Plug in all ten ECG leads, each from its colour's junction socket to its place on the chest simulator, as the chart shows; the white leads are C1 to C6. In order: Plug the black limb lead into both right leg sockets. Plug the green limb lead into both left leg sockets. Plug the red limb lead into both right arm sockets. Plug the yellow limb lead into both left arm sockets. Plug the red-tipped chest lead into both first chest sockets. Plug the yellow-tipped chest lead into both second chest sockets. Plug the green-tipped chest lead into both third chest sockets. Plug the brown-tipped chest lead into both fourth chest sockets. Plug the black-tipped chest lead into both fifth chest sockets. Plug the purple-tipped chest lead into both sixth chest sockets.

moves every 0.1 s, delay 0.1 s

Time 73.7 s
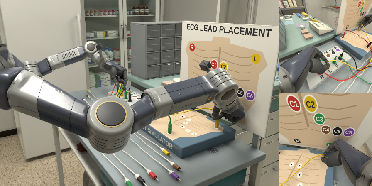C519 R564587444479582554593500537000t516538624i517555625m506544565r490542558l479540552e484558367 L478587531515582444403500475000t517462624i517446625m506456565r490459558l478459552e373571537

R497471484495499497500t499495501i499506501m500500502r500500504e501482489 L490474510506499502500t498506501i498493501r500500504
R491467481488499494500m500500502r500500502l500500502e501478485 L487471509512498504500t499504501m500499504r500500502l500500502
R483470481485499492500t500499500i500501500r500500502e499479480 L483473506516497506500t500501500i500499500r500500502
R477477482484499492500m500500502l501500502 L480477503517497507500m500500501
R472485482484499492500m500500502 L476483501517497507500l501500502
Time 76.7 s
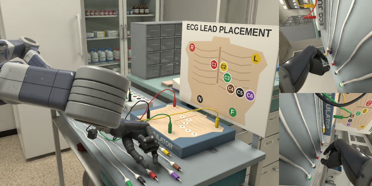C519 R505598395545557431586495551005t515532625i516561626m506544574r490540566l479539559e481537349 L420598541461557572414505449005t515467624i516439625m506456574r490459566l478461560e369545546

L499499500
hold
hold
R499503500 L499504500
R498509500500501500500 L500509500
R497512500500502500500 L500512500500499500500
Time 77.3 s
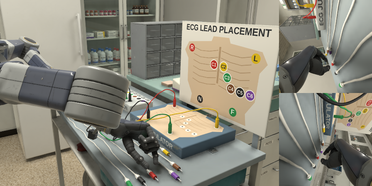C519 R506599395544557431586495551005t515532625i516561626m506544574r490540566l479539559e481537349 L420599541461557572414505449005t515467624i516439625m506456574r490459566l478461560e368545546

R498511500 L499512499
R499509500501501500500 L499509499
R499508500 L499507500e504501499
R499505499 L499504500
L500502499
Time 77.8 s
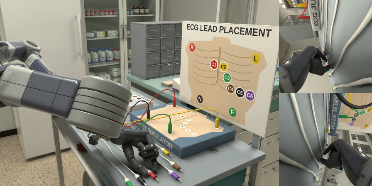C519 R505604395543558430587495549005t515532625i516561626m506544574r490540566l479539559e482542350 L420605541460557572415505448005t514467624i516439625m506456574r490459566l478461560e370548545

hold
Rt502500500 Lt502501500
Rt502502500i500498500 Lt503499500i500501500
R499500500t501505500i500495500 Lt502495500i500504500
hold
Rt502505500i501494500 Lt502495500i501505500
Rt502503499i501496499 Lt502499500i501507500
